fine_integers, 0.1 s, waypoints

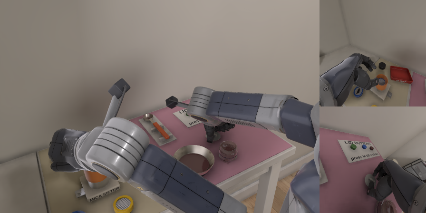R 483 -78 828, 3 -10 -99, 31 -94 11, 9, tips 18 29 107, 18 64 108, 6 44 74, -10 40 66, -21 39 60. L 540 299 985, 49 -41 -77, -77 -62 -17, 28, tips 15 -26 124, 24 -68 125, 6 -69 126, -10 -40 66, -22 -39 59. Base. Camera 87 460 1358, 65 -54 -53, -67 -73 -7
48256,-7821,82782,29962,4855,216,940,1769,2941,10692,1758,6405,10785,631,4357,7443,-980,3988,6637,-2139,3929,5960,54026,29932,98488,25086,-12988,10004,2775,1472,-2563,12410,2402,-6812,12536,604,-6864,12554,-975,-4038,6600,-2159,-3941,5934,0,0,0

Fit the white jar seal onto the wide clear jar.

48249,-7843,82821,29970,4857,231,974,1762,2935,10692,1743,6363,10792,570,4315,7399,-982,3993,6652,-2099,3957,5823,53987,29945,98504,25156,-12875,9835,2778,1484,-2550,12413,2400,-6903,12548,619,-6900,12459,-976,-4042,6614,-2145,-3940,5937,-61,61,2
